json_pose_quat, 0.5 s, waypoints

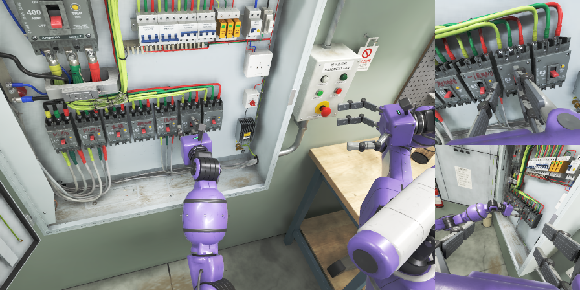R 296 -260 1432, 89 36 -29, 36 -93 -2, 128. L 764 -202 1254, 69 -69 -21, -70 -71 0, 35. Camera 341 466 1941, 30 -66 -69, -88 -47 7
{"right": {"position": [0.296, -0.260, 1.432], "rotation": [0.120, -0.791, -0.142, -0.583], "gripper": 0.128}, "left": {"position": [0.764, -0.202, 1.254], "rotation": [0.240, 0.720, -0.296, 0.581], "gripper": 0.035}}

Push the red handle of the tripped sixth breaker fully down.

{"left": {"position": [0.767, -0.201, 1.223]}}
